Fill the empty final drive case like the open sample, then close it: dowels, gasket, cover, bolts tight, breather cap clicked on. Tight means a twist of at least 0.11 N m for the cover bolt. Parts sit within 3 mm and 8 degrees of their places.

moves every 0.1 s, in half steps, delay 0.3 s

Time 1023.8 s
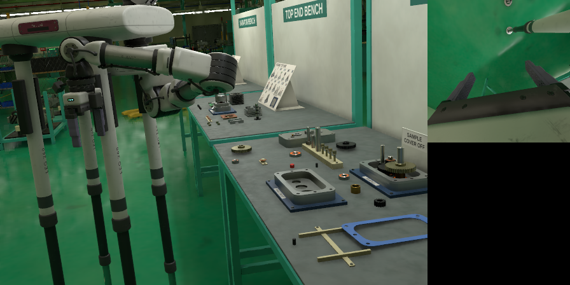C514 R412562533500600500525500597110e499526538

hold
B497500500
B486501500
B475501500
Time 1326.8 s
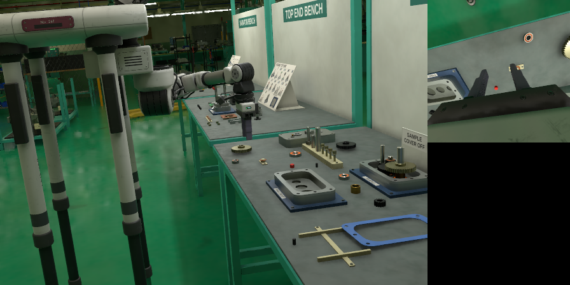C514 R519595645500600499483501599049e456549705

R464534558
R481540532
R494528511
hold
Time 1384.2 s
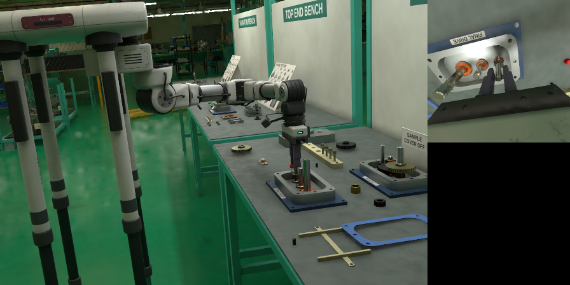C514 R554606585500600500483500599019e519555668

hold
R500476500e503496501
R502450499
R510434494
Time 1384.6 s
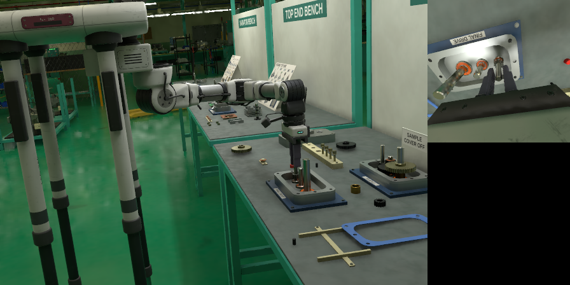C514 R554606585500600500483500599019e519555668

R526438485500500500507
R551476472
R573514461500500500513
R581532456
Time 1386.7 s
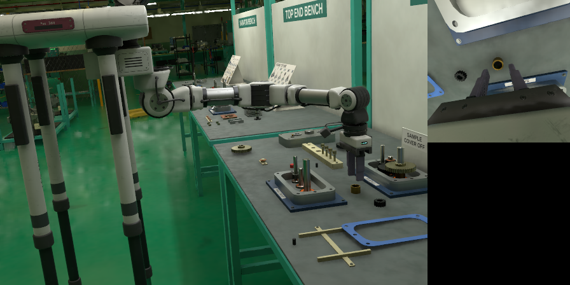C514 R594613564500600500483500599043e535555632

R497532499
R500518500
hold
R500500500
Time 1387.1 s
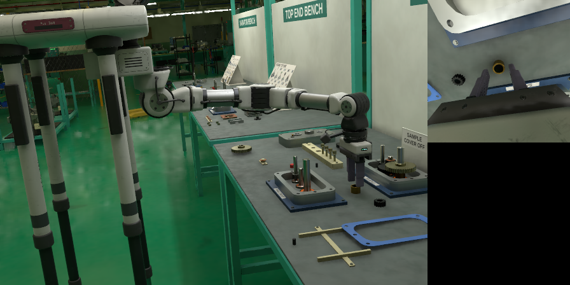C514 R593618563500600500483500599043e535558632

R500500500500500500460
R500500500500500500460
R500500500500500500460
R500500500500500500462
hold
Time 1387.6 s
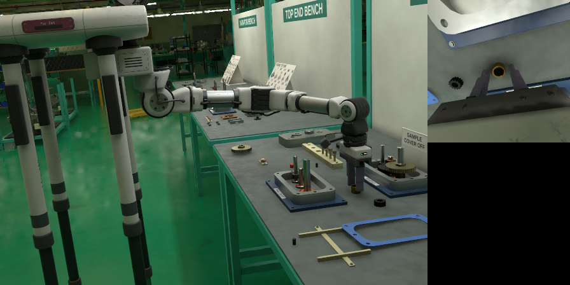C514 R593620563500600500483500599043e535559632

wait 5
R498470501
R491440499
R478420498e498468516
R462418496e499466518
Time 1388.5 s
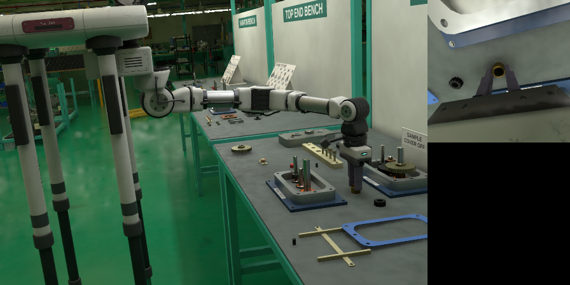C514 R593620563500600500483500599026e535558632

R444422495e497466525
R428430493e494474528
R419434492
R413442493
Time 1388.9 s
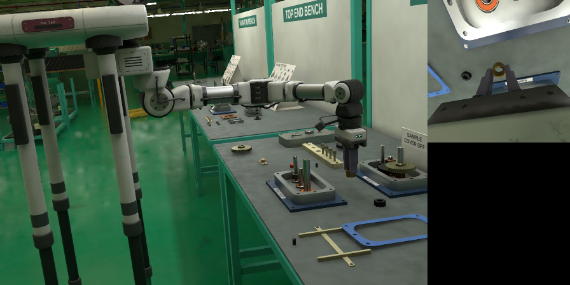C514 R587603563500600500483500599026e534550637

R410444492
R416452491e489452522
R439488493e491458515
R464522497e496496510
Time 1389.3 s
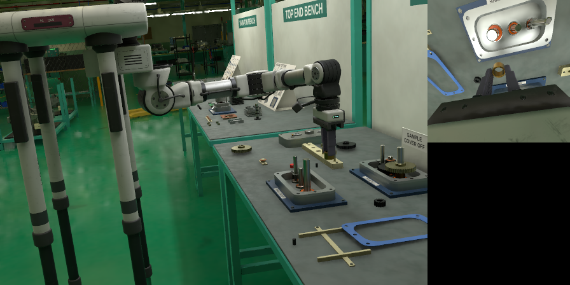C514 R572590561501600500483500599026e533546642

R484524498e500510504
R496510500
hold
hold
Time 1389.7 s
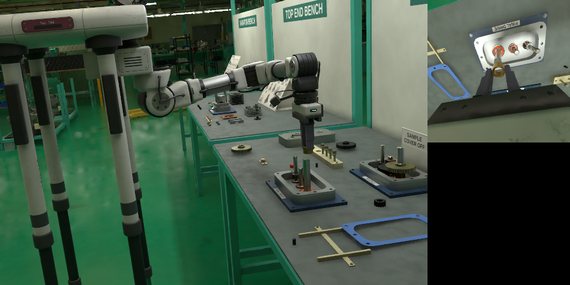C514 R558587560500600500483500599026e531540645

hold
hold
hold
hold
hold
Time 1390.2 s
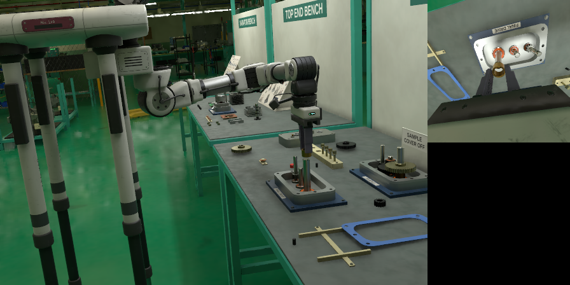C514 R558588560500600500483500599026e531541645

R499502498
R497506497
R497508499
R498508501
R500510500
R500514500
R500528500
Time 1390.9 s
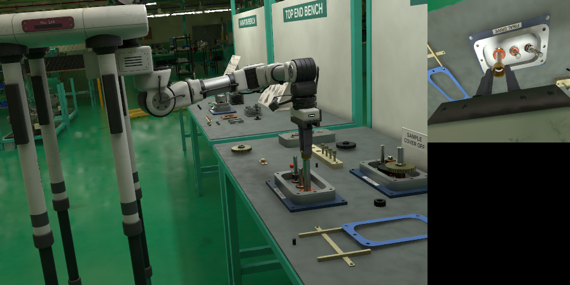C514 R557590559500600500483500599026e531542645

R500544500
R500550500
R500550500
R501548502
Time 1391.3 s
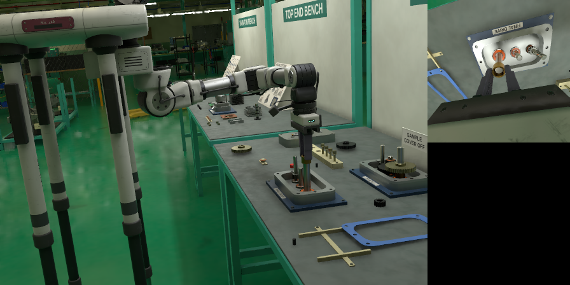C514 R557596559500600500483500599026e531544646

R500550500
R500550500
R500548500
R500534500
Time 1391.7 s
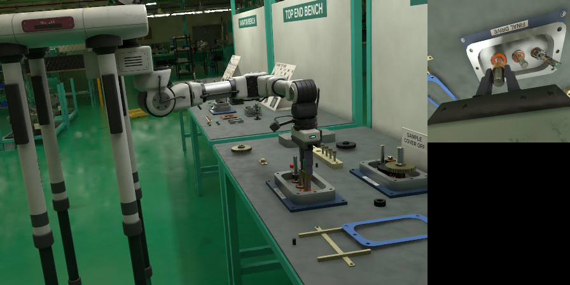C514 R557607559500600500483500599026e531550646

R500520500
R500508500
hold
R500502500
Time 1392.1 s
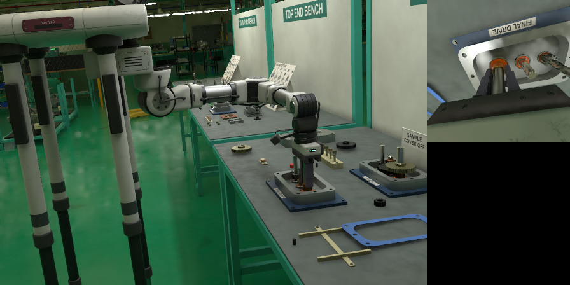C514 R557614559500600500483500599026e531553646

hold
R500502500500500500510
R500502500500500500508
hold
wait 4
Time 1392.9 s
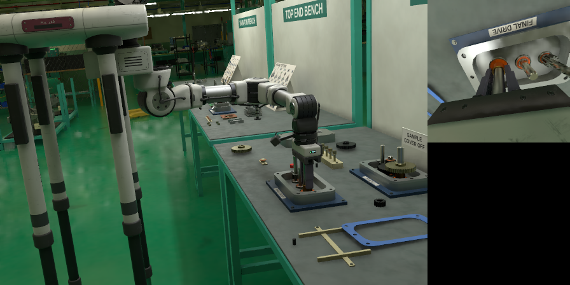C514 R557615559500600500483500599033e531553646

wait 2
R500478500
R500452500
R500432500
R500422500
R502418499e500466496
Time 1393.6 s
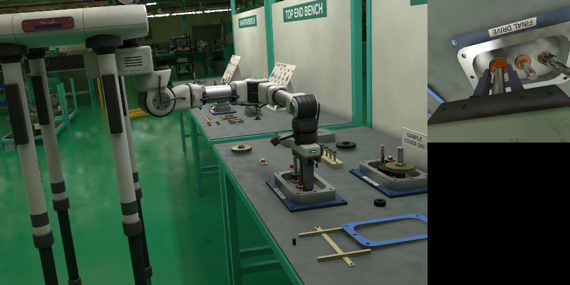C514 R557612559500600500483500599034e531551646

R502420499
R500434500
R500452500
R500476500
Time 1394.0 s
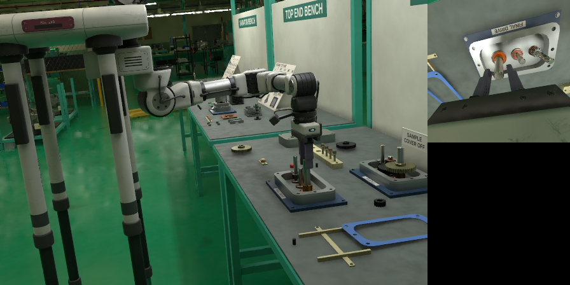C514 R557597559500600500483500599034e531545646

R500492500
hold
hold
B500500501
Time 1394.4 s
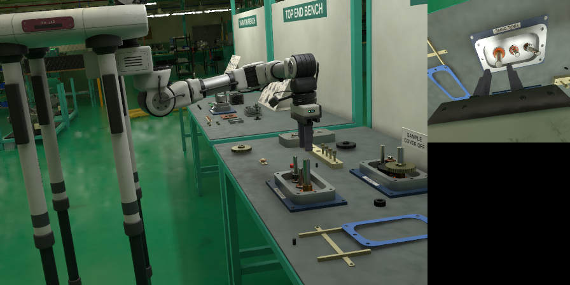C514 R557586559500600500483500599034e531540645

B502496508
B505490521
B509483536
B512477550
B515472560
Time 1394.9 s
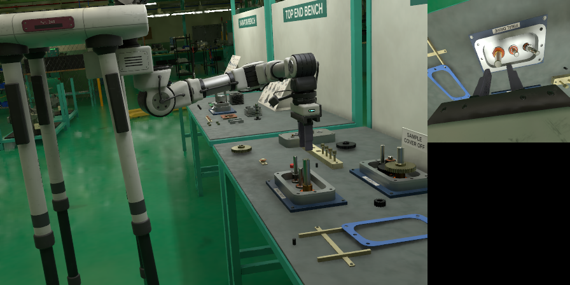C514 R558586561500600500482500598034e531540646

B517469566
B518468568
B517469567
B516472562
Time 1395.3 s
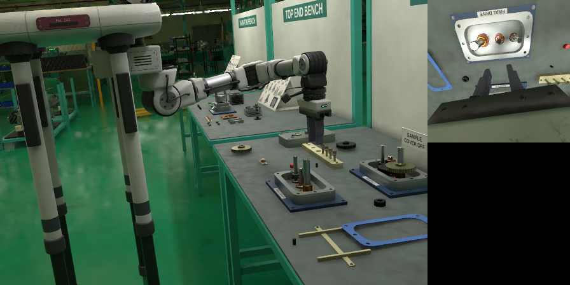C514 R569586577500600500469500595034e530540657

B514476553
R500500500 B510481542
B506487528
B503494513
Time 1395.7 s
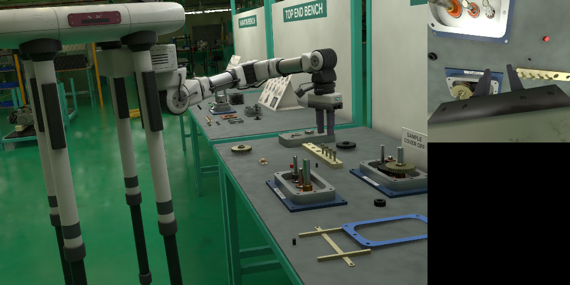C514 R582586602500600500451500587034e527540673

hold
hold
hold
hold
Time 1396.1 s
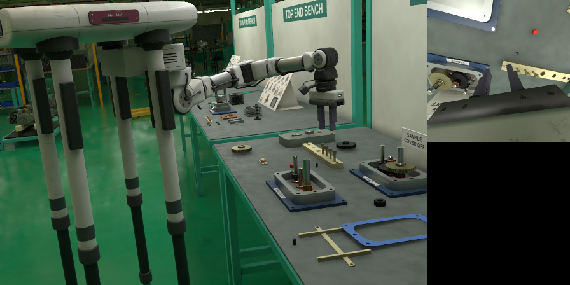C514 R585586614500600500443500582034e525540681

hold
E495501
E474506
E446512
E422517
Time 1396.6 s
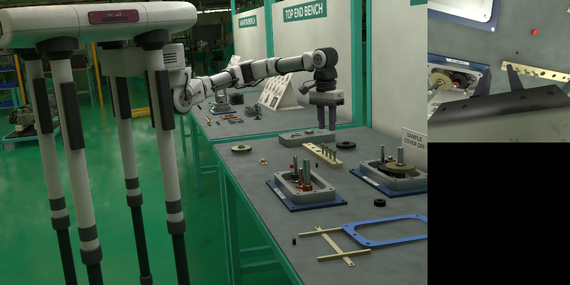C514 R585586614500600500443500582034e525540680

E416519
E433515
hold
hold
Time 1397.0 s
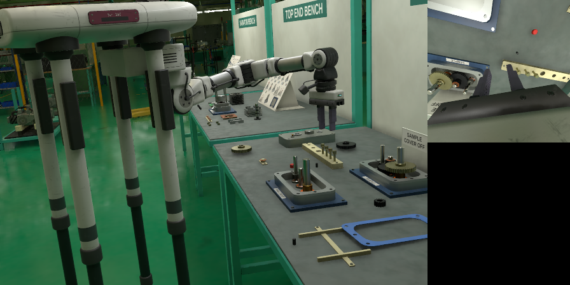C514 R585586614500600500443500582034e525540681

hold
hold
hold
hold
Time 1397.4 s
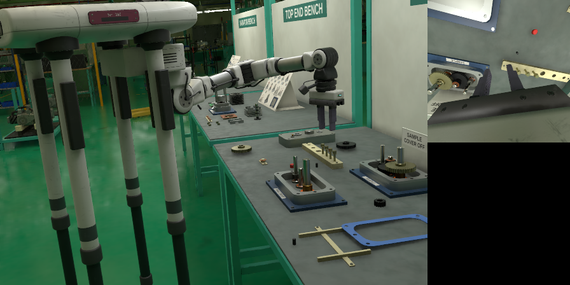C514 R585586614500600500443500582034e525540681

hold
R508488514500502500500
R517480532500504500500
R529496558500506500500
R536518576500508500503
R541530585500508500500
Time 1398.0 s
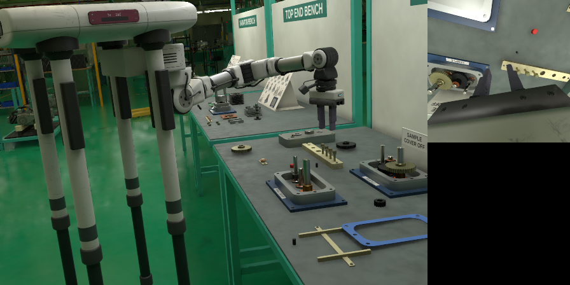C514 R586585615500600500443500582034e525539681

R544530586500508500500
R544528586502510499500
R542528587502510499500
R542530587500508500500
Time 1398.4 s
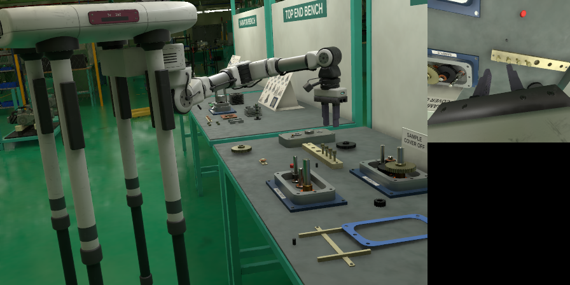C514 R594588633500600499448500586037e521542685

R544530586500508500500
R543530584502510499503
R542528587501510497500
R542528587501508497500
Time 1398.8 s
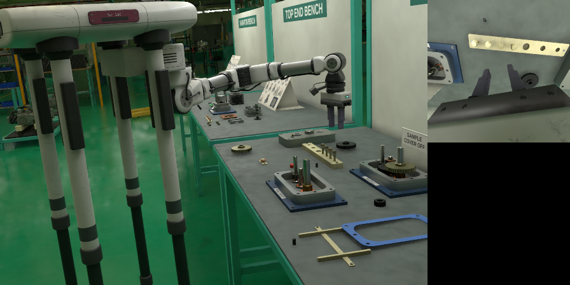C514 R603595652499600499454500589037e520545685

R543528584502508499504
R542530582502510499500
R541530579502510499500
R528536556
